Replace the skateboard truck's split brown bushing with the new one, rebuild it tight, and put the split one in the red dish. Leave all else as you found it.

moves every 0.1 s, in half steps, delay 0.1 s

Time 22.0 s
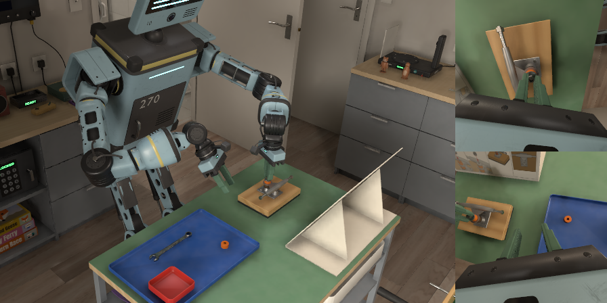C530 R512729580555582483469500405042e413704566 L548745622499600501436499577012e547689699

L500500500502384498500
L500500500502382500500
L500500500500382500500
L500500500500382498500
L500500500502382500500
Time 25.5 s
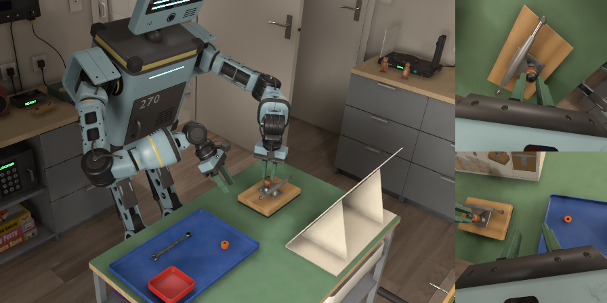C530 R512729580555582483469500405042e413704566 L547745622500600501410499544021e547689699

L500500500498618500500
L500500500498618500500
L500498498498616502500
L500498500500618502500
L500500500500618500500
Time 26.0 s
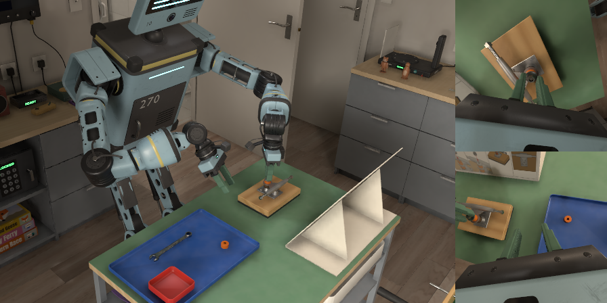C530 R512729580555582483469500405042e413704566 L548744622499600501512500599021e548685699

L500500500498618500500
L500500500498610500500
L500500500500568500500
L500500500500522500500
hold
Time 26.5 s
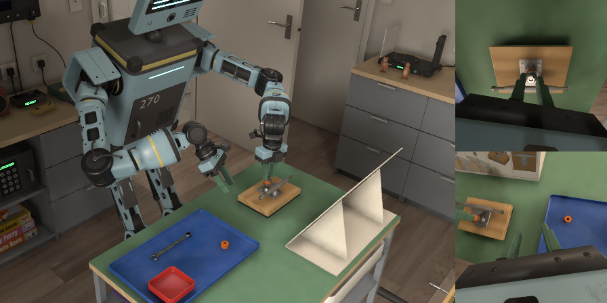C530 R512729580555582483469500405042e413704566 L548745622499600501583500555021e548683699

L500500500500500500500
hold
L498500500500494500485
L500500500500466500500
L500500500500434500500
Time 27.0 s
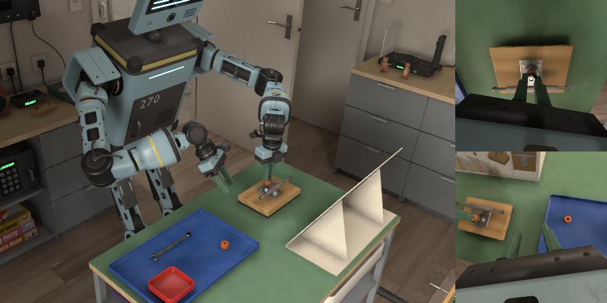C530 R512729580555582483469500405042e413704566 L548744622499600501577500564013e548683699

L500500500502406500500
L500500500502390500500e496516500
L500500500500384500500
L500500500500382500500
L500500500502382500500
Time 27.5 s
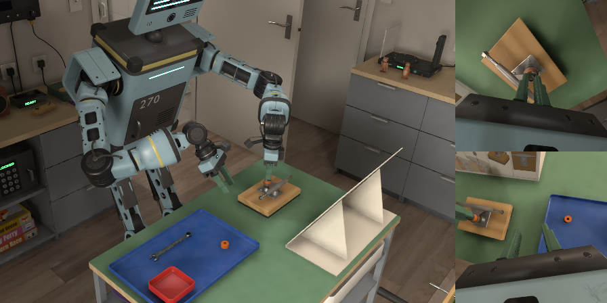C530 R512729580555582483469500405042e413704566 L548744622499600501487499599012e548687699

L500500500502382500500
L500500500502382500500
L500500500502382498500
L500500500502382498500
L500500500502382500500
